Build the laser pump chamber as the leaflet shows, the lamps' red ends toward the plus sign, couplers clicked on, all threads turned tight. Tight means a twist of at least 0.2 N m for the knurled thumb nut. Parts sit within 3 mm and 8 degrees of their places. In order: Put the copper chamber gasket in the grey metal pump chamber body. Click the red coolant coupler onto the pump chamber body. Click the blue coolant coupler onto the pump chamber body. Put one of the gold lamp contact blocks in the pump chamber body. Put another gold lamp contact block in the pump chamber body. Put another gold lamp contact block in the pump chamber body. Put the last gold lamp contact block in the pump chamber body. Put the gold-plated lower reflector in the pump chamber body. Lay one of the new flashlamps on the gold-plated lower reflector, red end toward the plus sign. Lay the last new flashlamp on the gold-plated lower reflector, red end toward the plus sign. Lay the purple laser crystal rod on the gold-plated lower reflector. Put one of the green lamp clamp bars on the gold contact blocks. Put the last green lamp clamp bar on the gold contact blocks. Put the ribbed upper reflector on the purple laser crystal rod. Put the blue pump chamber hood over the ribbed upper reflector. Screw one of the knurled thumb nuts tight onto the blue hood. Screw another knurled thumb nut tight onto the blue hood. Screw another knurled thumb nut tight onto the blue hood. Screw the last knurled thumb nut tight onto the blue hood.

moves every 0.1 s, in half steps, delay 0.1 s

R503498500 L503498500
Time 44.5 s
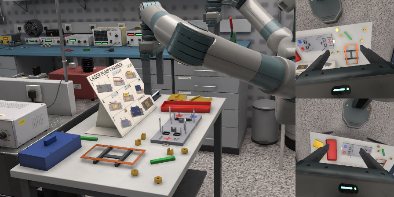C517 R570578664500600500467500406128e616525734 L501592573500600500467500406128e527540494

B503499500
B511496500
B522492500
B532488499
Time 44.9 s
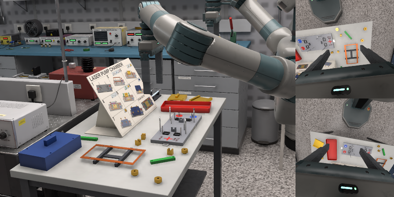C517 R568577665499600500467500406128e615525735 L499591574500600500467500406128e525540495

B541484499
B548482499
B552481500
B552480499
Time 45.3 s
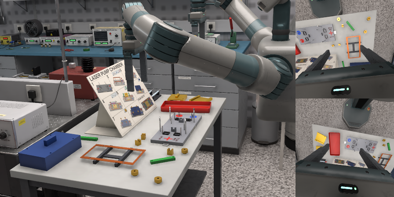C517 R552578679500600500466500406128e601526746 L483592589500600500466500406128e511540507

B551481499
B547482499
B542484500
B534487500
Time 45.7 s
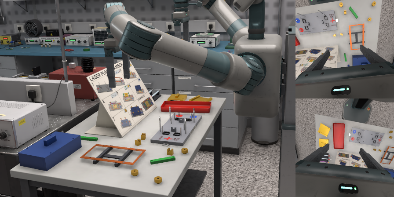C517 R535578694500600500466500406128e584525762 L466592604500600500466500406128e493540522

B524491499
B513495499
hold
hold
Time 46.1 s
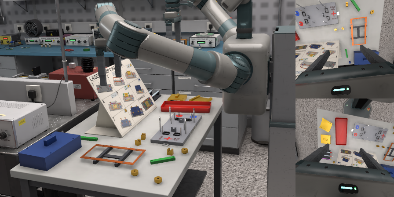C517 R528578701500600499466499406128e575525770 L458592611500600500466500406128e484540530

hold
hold
hold
hold
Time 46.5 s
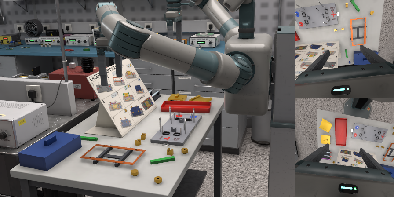C517 R528578700500600500466500406128e575525769 L459592609500600500466500406128e484540530

hold
hold
hold
hold
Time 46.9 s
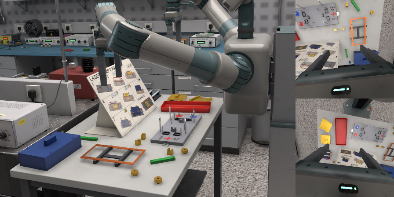C517 R528578700500600500466500406128e575525770 L459592610500600500466500406128e484540530

hold
L503514494500500500460
L507532487500500500460
L509560476500500500460
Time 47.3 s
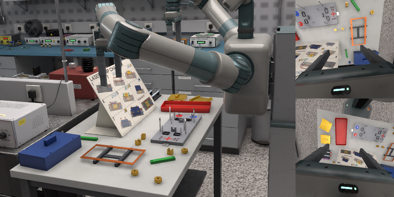C517 R528578700500600500466500406128e575525770 L459593610500600500466500406128e484540530

L509584467
L510606460e502556455
L510620454e504562449
L513628452500502500460e506566450
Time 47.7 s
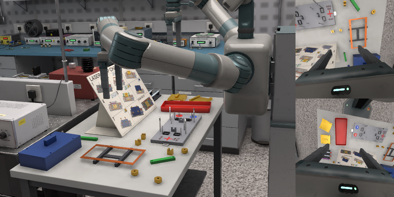C517 R528578700500600500466500406128e575525770 L460607604500600500466500406095e484547524

L514630450500502500460e507568452
L513632449500504500460e510570452
L513630449e513568452
L513620452e513564457
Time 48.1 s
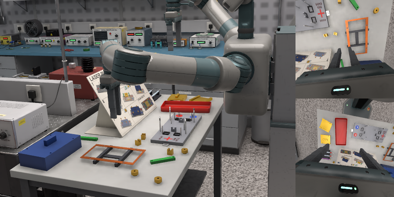C517 R528578700500600500466500406128e575525770 L462628597500600500465500406030e485557516

L512606459e513554463
L509584470
L507562481
L505538491
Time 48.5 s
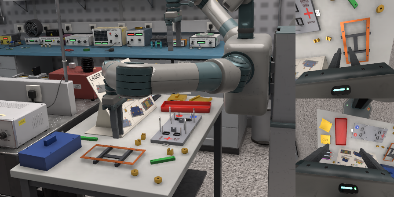C517 R528578700500600500466500406128e575525770 L463645590501600500464500407030e487566510

L504518496
hold
hold
hold
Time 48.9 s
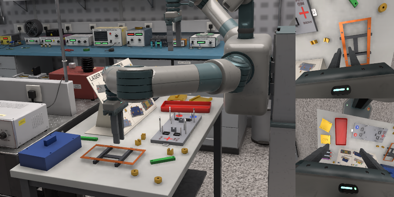C517 R528578700500600500466500406128e575525770 L463648589500600500464500407030e488569509

hold
hold
L503496500
L504494501
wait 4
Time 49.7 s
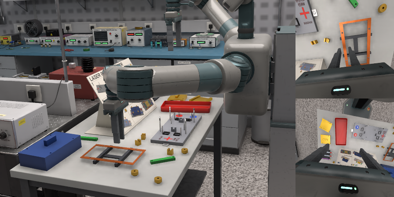C517 R528578700500600500466500406128e575525769 L464648589500600500464500407030e488569509

L501512501501502501500
L500526503
L500538503
L501540501
L501532501
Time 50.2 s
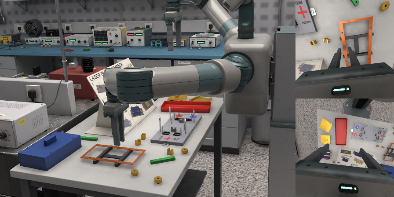C517 R528578700500600500466500406128e575525770 L463651590500600501464500407030e487570509

L503522500
hold
hold
hold
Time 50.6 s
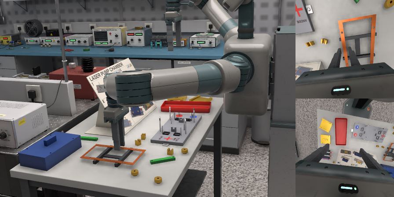C517 R528578700500600500466500406128e575525770 L463656590500600501464500407030e487572509

hold
L501498501499500501477
hold
hold
L503498500500500500500
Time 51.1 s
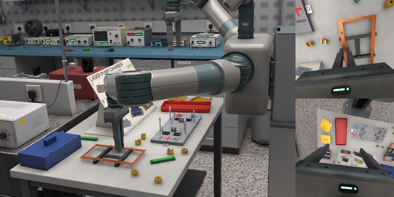C517 R528578700500600500466500406128e575525770 L463656590500600500464500407013e487572509

R501500501500502500460 L503496500
R496502510500508500460 L503482500
R486508523500516500460 L503464503500498500500
R474516542500528500460 L510444512500492500500e499468507
